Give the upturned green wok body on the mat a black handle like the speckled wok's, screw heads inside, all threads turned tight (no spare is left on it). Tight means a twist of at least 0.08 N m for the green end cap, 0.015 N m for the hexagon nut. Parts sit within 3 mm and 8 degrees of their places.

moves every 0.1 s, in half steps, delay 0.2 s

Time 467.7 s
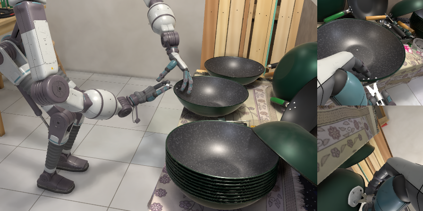C528 R515678643580446473534504594019t522537653i530577654m506577653e395647560 L521676647459576449410475535119t520514652i529382654m505349651e482577779

R502504502497506495500
R502504502498504492500
R502506502498504492500
hold
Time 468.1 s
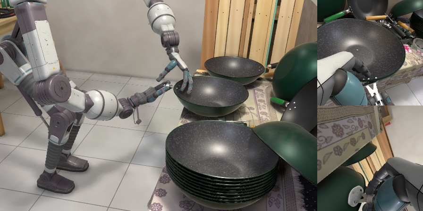C528 R515679643576441472538504592019t521538653i530577654m506577653e397648564 L521676647459576449410475535119t520514652i529382654m505349651e482577779

hold
L498500500
hold
hold
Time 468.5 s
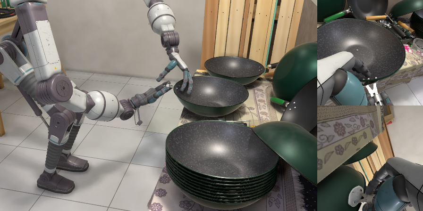C528 R515679643574439471539504592019t521538653i530577654m506577653e397648565 L521676647459576449410475535119t520514652i529382654m505349651e482577779

hold
L503496504
L504492507e505484503
L502488512e502480508
L501486514500502500500e496484511
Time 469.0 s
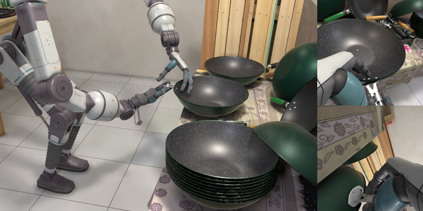C528 R515679643574439471539504592019t521538653i530577654m506577653e397648565 L522676647459576449410475535119t520514652i529382654m505349651e482576780

L499488516e495486513
L499492515e496488511
L498496511
L499498504
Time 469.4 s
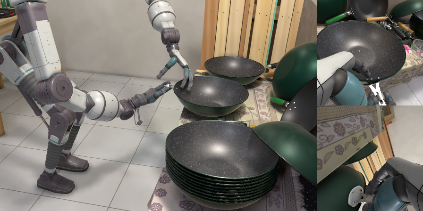C528 R515679643574439471539504592019t521537653i530577654m506577653e397648565 L522673651458576450410475536119t520514652i529382654m505349651e481573782

R502500502502502500500
R503500504502504498500
R503500504504506497500
R503500504504506499500
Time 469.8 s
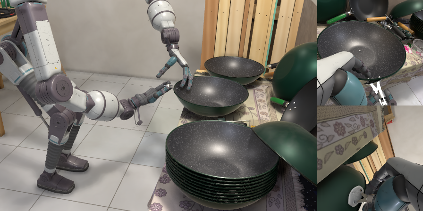C528 R516679644573439469541503591019t521537653i530576654m506577653e397649567 L521673651458576450410475536119t520514652i529382654m505349651e481572783

R503500504504506499500
R501500504504506499500
R503500505502506500500
R503498505502506500500
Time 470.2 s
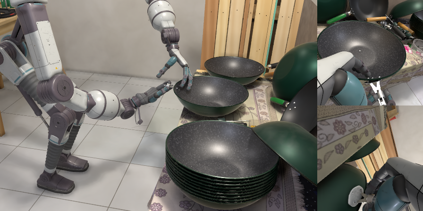C528 R516679644571439464546500589019t521538653i530576654m506577653e397650571 L521673651458576450410475536119t520514652i529382654m505349651e481572783

Rm501497500
Li501501501
hold
Li500501500
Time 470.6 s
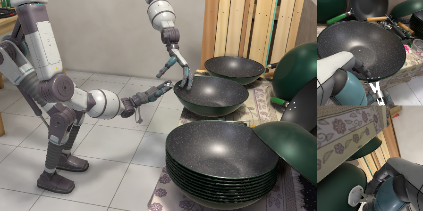C528 R516679645570439462548499588019t521538653i530576654m506578654e397651573 L521673651458576450410475536119t520514652i530382655m505349651e481572783

hold
R500500500502500500500
R500500500504498499500
R500500500504498499500
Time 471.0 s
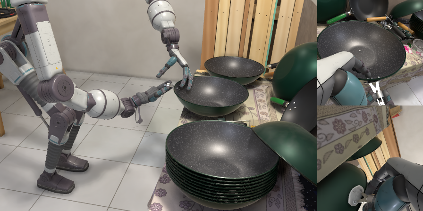C528 R516679645570440461547498588019t521538653i530576654m507578655e397651573 L521673651458576450410475536119t520514652i530383654m505349651e481572783

R500500498504498499500
hold
hold
hold
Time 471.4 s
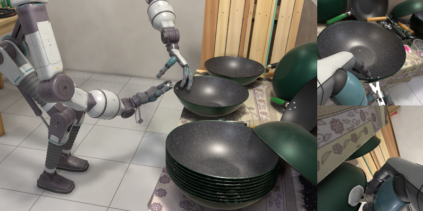C528 R516679644570440461546496589019t521538653i530576654m507578655e397651573 L521673651458576450410475536119t520514652i530383654m505349651e481572783

R500500500498500500500 L500500502
R500500500496502501500 L501500504
R502500502 L501500504
R503500504500504500500 Li500499501
R502500502502504500500 Li500500501
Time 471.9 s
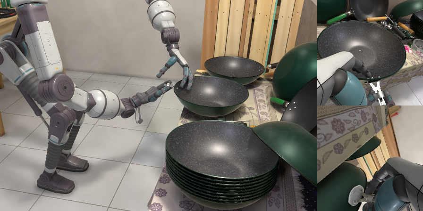C528 R516679644570440461547498588019t521538653i530576654m507578655e397651573 L522673652458576450410475536119t520514652i530382654m505349651e481572783

R500500502502504500500 Li500501501
R500500502502504500500 Li500503500
R501498504504504499500 Li500500499
Li500498499
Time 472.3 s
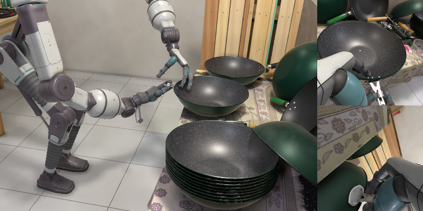C528 R516679645568440459550497587019t521538653i530576654m507578655e397651575 L522673652458576450410475536119t520514652i530382655m505349651e481572783

hold
Li499500499
Li500501500
Li500502501
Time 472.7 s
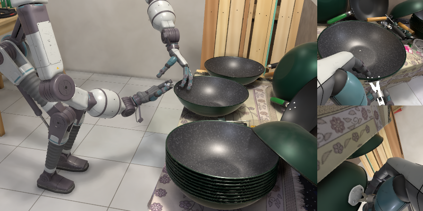C528 R517679645568440457551496586019t521538653i530576654m507578655e397652576 L522673652458576450410475536119t520514652i530381654m505349651e481572783

Li500503501
L498498502i500502501
Rt502510498m500496498 Li500503500
L498500502
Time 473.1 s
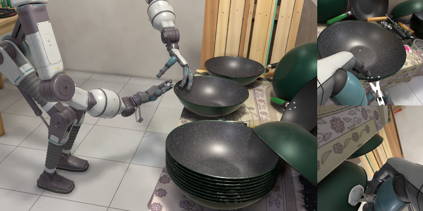C528 R517679645568440457551496586019t521538653i530576654m507578655e397652576 L521673652458576450410475536119t520514652i530382655m505349651e481572783

L498502502i500504500
R502500500 L496502503
R502500500498502500500 Li499503501
R502500500496504501500t502511497m500496499
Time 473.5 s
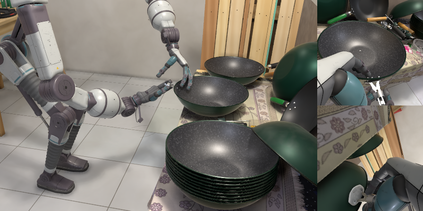C528 R517679645568440457551496586019t521538653i530576654m506577654e397652576 L521673652458576449410475536119t520514652i530382654m505349651e480572783

R502500500496502501500t502513497i500493498 Li498504501
R502500500t502511497i500494498 Li498505501
Rt502512497i500493498
R500498500504498499500t502514496i499493498m500495498 Li499506501
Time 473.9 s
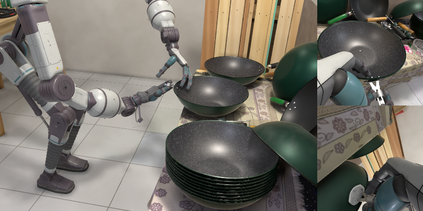C528 R517679645568440458552498586018t522538653i530576654m506577654e396652577 L521673653459576449410475536119t520514652i529382655m505349651e480572784

R500498498506498499500i499492498m500494498
R502498498506498499500t502516496i499491498m500493498 Li500503500
R502500500502500500500t502515496i500491497 Li501501500
R502500500498502500500 Li502500500
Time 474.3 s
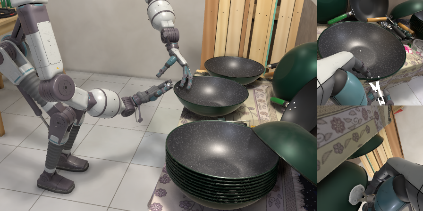C528 R516679645568441457550495586017t522538653i529575654m506577654e397652576 L521673653459576449410475536119t520514652i529382655m505349651e480572784

Li501501500
Li501501500
Rt501513496i499493498m501495498 Li499501500
Rt501515496m501494498 Li498503500
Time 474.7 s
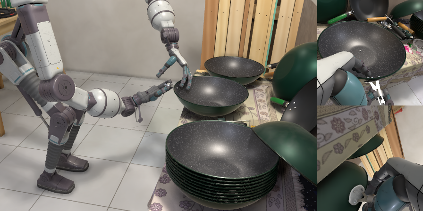C528 R517679645568440457551496586017t522538653i530575654m506577654e397652577 L521673653458576449410475536119t520514652i531381654m505349651e480572784

Li497504500
R500500498498498500500t501516496i500492498 L502500500i496505500
R500500498496496501500i500492497 L502500500i497506501
R500500498496496501500 L502500500i498506501
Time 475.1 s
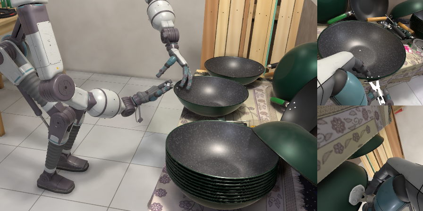C528 R516679645568440458551497586017t522538653i529575654m506577655e397652576 L521673652458576449410475536119t520514652i529382654m505349651e480572783

R502502498496500501500 Li500504502
R502502500494502501500 Li502503501
Li504502501
Li504501500
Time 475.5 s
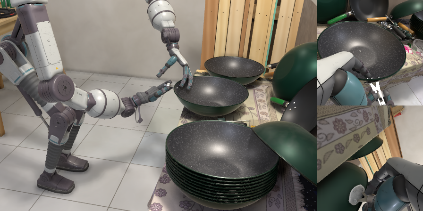C528 R517679645569439460550500587017t522538653i530575654m506577655e396651574 L522673652458576449410475536119t520514652i529383655m505349651e480572783

Li503500500
Li501497499
Li498496498
L500500500i496497498
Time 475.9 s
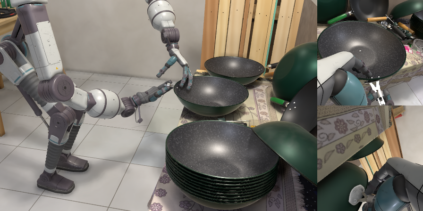C528 R517679645569439461550501587017t522539653i530575654m506577655e396651574 L521673652458576450410475536119t520513652i533382655m505349651e480572783

Li497500500
Li499502501
R500500500500502502500 L503502504500502500500
R500498502503504504500 L505502507500506500500
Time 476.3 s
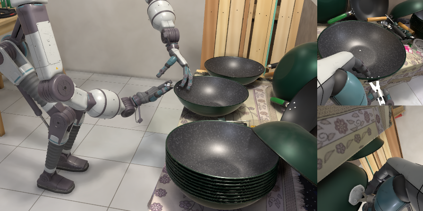C528 R517679645569439461550501587017t522539653i530575654m506577655e396651574 L521673652458576450410475536119t520514652i529381654m505349651e480572783

R499498504503504504500 L503502505i500503501
R501498506503504505500 Li500504501
R501498506503504505500 Li500504501
R501496504503504505500 Li500505500
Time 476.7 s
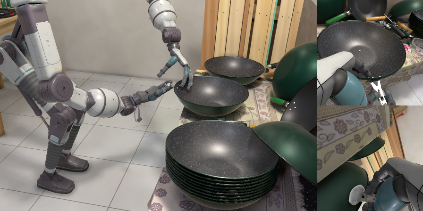C528 R517679645569442458553501585017t522539653i530575654m506577655e395652576 L522673653457576451411475539119t520514652i530382655m505349651e481570783

R500498502 Li499503500
Li499502500
Li498501500
hold
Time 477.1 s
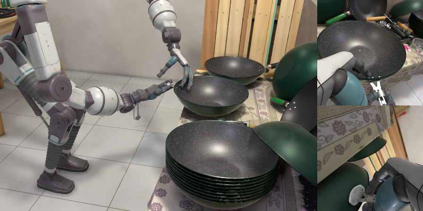C528 R517679646570444456554501584017t522538653i530575654m506577655e393652577 L522673653457576451411475538119t520514652i530383655m505349651e481570783

R500500500500502500500
Li500502500
R502500502500502500500
R502500502502504500500i500493498m500493497 Li501502501
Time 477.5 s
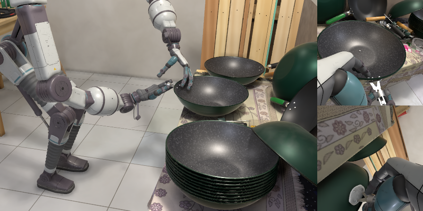C528 R517679646570444455555501584017t522538653i530575654m506577655e393653577 L522673653457576451411475538119t520513652i529382654m505349651e481570783

Li502502501
R502498500502502500500 Li502503502
R504498499502504500500 Li501504501
Li499504501
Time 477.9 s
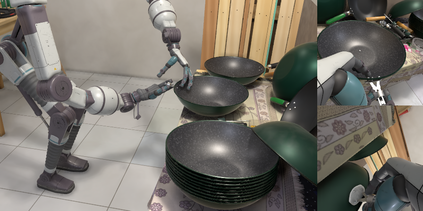C528 R517678646569444453556500583017t522539653i530575654m506577654e393653579 L522673654457576451411475538119t520514652i531382655m505349651e481570783

R504500501502502500500 Li497502500
Li496499499
R502498500500502500500 Li496497498
Li496497498
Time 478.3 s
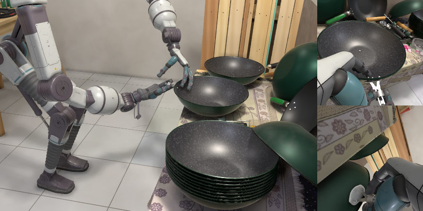C528 R517678646568445451558499582017t522539653i530575654m506577654e394653580 L522673653457576451411475538119t520514652i530380655m505349651e481570783

Li498500499
Li501506501
Li504508502
L500498500i504507502
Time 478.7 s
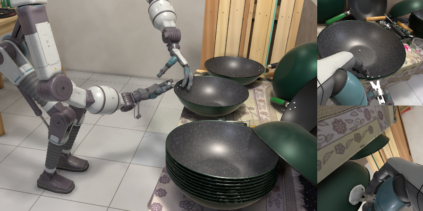C528 R517678646567445451558499581017t522539653i530575654m506577654e393653580 L522673653457576451411475538119t520514652i527378653m505349651e481570783

Rt500515495m501492497 L498498498i504506502
L496496499
R502500500 Li501506502
L496500501i498506501
